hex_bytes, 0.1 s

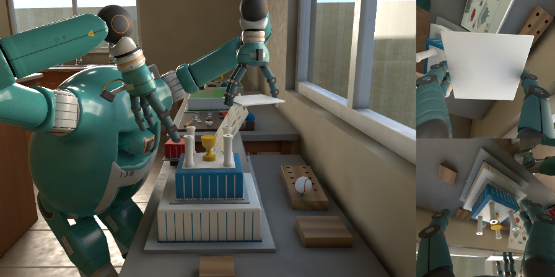R -110 189 798, 30 93 20, -54 0 84, 126, tips 0 -72 145, 12 71 147, -12 71 147. L 119 158 1018, 0 100 0, 94 0 35, 125, tips 0 71 147, 12 -71 147, -12 -71 147. Base. Camera 474, 0 26 97, 100 2 0

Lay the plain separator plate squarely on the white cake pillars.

80080080080080080001280080080080080080080080080076F6F58357FD8018B1204800800800800800800800800800800800800
